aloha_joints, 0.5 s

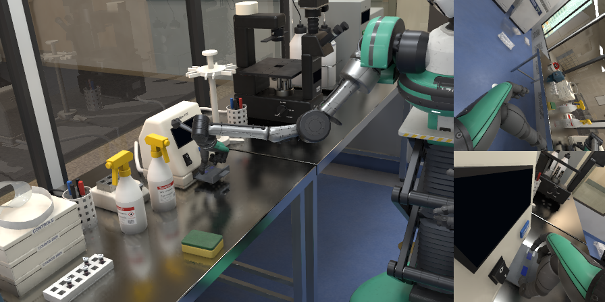R joints 49 20 58 60 -63 -103 115, 309 -685 45, 2 -22 -98, -100 -3 -1, 41, tips 15 9 117, 15 85 117, 6 45 65, -10 41 58, -22 41 52. L joints 15 26 -6 115 74 -59 63, 501 75 220, -5 -99 -13, -93 -1 37, 96, tips 15 12 123, 21 -106 124, 4 -106 125, -13 -107 122, -28 -104 102. Torso joints 229. Camera 1524 229 764, -76 -52 -40, -54 84 -8
[0.265, 0.459, -0.103, 2.008, 1.288, -1.033, 1.095, 1.00, 0.015, 0.012, 0.123, 0.021, -0.106, 0.124, 0.004, -0.106, 0.125, -0.013, -0.107, 0.122, -0.028, -0.104, 0.102, 0.853, 0.351, 1.009, 1.051, -1.103, -1.803, 2.004, 0.42, 0.015, 0.009, 0.117, 0.015, 0.085, 0.117, 0.006, 0.045, 0.065, -0.010, 0.041, 0.058, -0.022, 0.041, 0.052, 0.229]

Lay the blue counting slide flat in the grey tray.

[0.266, 0.459, -0.104, 2.008, 1.287, -1.033, 1.096, 1.00, 0.015, 0.012, 0.123, 0.021, -0.106, 0.124, 0.004, -0.106, 0.125, -0.013, -0.107, 0.122, -0.028, -0.104, 0.102, 0.846, 0.352, 1.026, 1.010, -1.096, -1.786, 2.057, 0.26, 0.015, 0.015, 0.116, 0.016, 0.078, 0.117, 0.006, 0.045, 0.065, -0.010, 0.041, 0.058, -0.021, 0.041, 0.053, 0.229]
